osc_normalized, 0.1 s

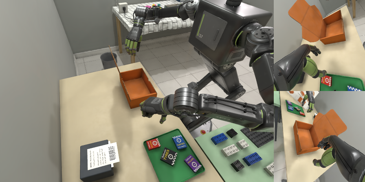R 436 -170 953, 9 11 -99, 65 75 14, 50, tips 15 13 125, 21 77 125, 4 81 126, -12 80 122, -27 75 109. L 503 260 907, -1 0 -100, -50 87 1, 66, tips 15 -6 124, 24 -88 125, 6 -88 125, -10 -40 67, -21 -39 60. Base. Camera 683 554 1415, -23 -65 -73, -94 33 1

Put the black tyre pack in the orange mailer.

[-0.003, 0.001, 0.001, 0.000, 0.000, 0.000, 0.28, 0.000, 0.016, 0.000, 0.000, 0.000, 0.000, 0.000, 0.000, 0.000, 0.000, 0.000, 0.000, 0.000, -0.006, -0.001, -0.019, 0.157, -0.041, -0.002, 0.000, 0.072, -0.39, 0.000, 0.000, 0.000, 0.000, 0.000, 0.000, 0.000, 0.000, 0.000, 0.000, 0.000, 0.000, 0.000, 0.000, 0.000, 0.000, 0.000, 0.000]
